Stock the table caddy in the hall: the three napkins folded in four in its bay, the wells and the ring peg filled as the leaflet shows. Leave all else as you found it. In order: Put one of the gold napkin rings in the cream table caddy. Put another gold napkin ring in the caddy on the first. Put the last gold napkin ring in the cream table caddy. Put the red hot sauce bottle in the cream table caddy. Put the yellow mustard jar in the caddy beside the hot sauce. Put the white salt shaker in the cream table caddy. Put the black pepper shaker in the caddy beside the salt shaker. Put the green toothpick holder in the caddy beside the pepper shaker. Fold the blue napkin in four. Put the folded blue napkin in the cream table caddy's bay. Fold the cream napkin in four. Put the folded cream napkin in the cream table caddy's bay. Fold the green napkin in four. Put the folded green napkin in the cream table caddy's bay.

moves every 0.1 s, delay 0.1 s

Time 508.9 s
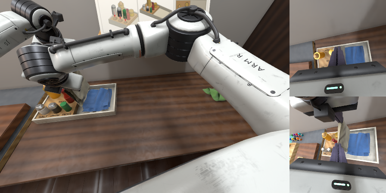C549 R415575329451570552586550513002e522519308 L411575362478589541597518514002e399533267 E481549

hold
hold
R498501498 L498502499500500501500
R496502497501501501500 L496503498499500502500
R493505496501501502500 L493506497499500503500
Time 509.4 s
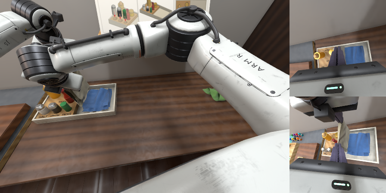C549 R415576329451570552586550513002e521520308 L410575362477588541597519514002e398533267 E481549

R492508496501501503500 L492509497500500503500
R494512497501501503500e493504497 L494513497500500503500
R498513498e496505499 L497514498
R504512499501500500500e500504501 L504513500501500500500
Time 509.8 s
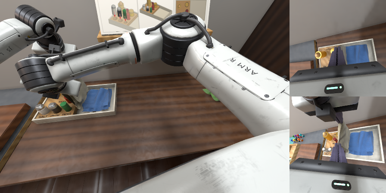C549 R412579328450568554584552512002e518521307 L407579361473588540596523514002e397534266 E481549

R509512501500500498500e504503503 L509512501501500498500
R513511502499499497500 L513511502501500497500
R516510502499499497500 L515510503502500496500
R516510502500500497500 L516510503502500495500
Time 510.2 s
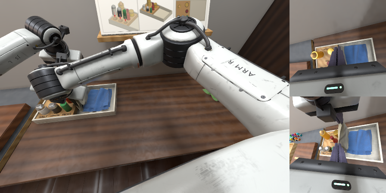C549 R416585328452569554586550513002e522524309 L412585361476588541597520514002e397538266 E481549

R515510502500500497500 L515509503501500495500
R515510502500500497500 L515510502501501496500
R515511502500500497500 L514511502501500496500
R514512502500500497500 L513512503501500496500
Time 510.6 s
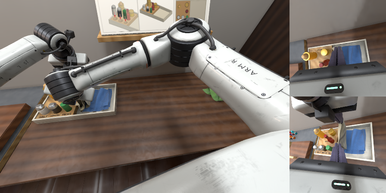C549 R422589329454571554587547513002e524524311 L418589362481589542598514514002e398540266 E481549

R513512502500500497500e505498502 L514512503501500496500
R513512502500500497500e505499502 L514513502501500496500
R513512501500500497500 L513512502501500496500
R514513502500500497500 L513513502501500497500
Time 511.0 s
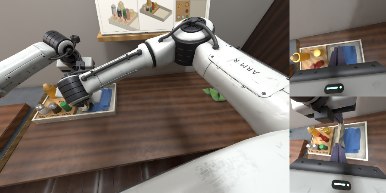C549 R428594330457572554589543513002e527524312 L424594363487589544599507515002e399544267 E481549

R513513502500500497500 L513513502501500497500
R513513501499500497500 L513513502501500497500
R512513501499500497500 L512513502500500497500
R512514502500500497500 L512514502500501497500
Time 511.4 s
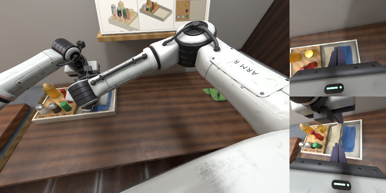C549 R435601331461575554591539513002e531527314 L430601364492589544599502515002e402548267 E481549

R512514502500500497500e505501502 L512514502
R512513501500500497500 L512514502501500499500
R512513502500499496500 L512513502
R512514502499499496500 L511513502500500499500
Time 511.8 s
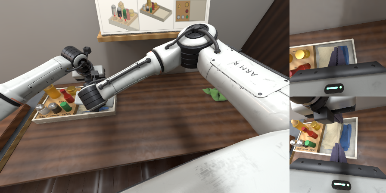C549 R440606332464576554593535513002e532528314 L435606364494589545599499514002e404550268 E481549

R511513501499500496500 L511513502
R511513501500500496500 L511513502
R510512501501500496500 L510511502
R507508501500500497500 L507509501
